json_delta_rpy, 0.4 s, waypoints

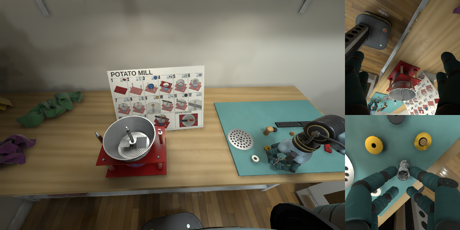R 266 -455 891, 0 0 -100, -86 -51 -1, 16, tips 19 -15 131, 19 18 131, -19 14 131, -19 -14 131. L 247 472 1162, 9 -22 -97, 93 36 0, 112, tips 19 66 131, 19 -66 131, -19 -66 131, -19 66 131. Base. Camera 127 -13 1412, 65 -11 -76, -16 -99 0

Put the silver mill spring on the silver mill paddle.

{"right": {"position": {"x": -0.6, "y": 0.3, "z": -0.1}, "grip": 0.15, "thumb": {"thumb_x": 0.0, "thumb_y": -0.1, "thumb_z": -0.8}, "index": {"index_x": 0.0, "index_y": 1.0, "index_z": 0.0}, "middle": {"middle_x": 0.0, "middle_y": -7.7, "middle_z": 0.0}, "ring": {"ring_x": 0.0, "ring_y": 7.7, "ring_z": 0.0}}, "left": {"position": {"x": 0.1, "y": -0.1, "z": 0.0}, "rotation": {"roll": -0.1, "pitch": 0.0, "yaw": 0.0}}, "base": {"forward": 0.0, "left": 0.1, "turn_left": 0.0}}
